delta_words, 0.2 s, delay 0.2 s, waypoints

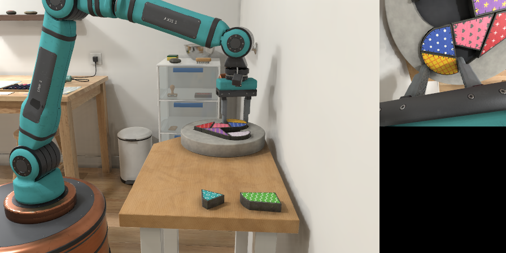R 134 279 971, 0 100 0, -99 0 -11, 54. Camera 329, 0 30 96, 100 0 0

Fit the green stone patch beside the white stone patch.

R right 0 tipaway 0 open 5
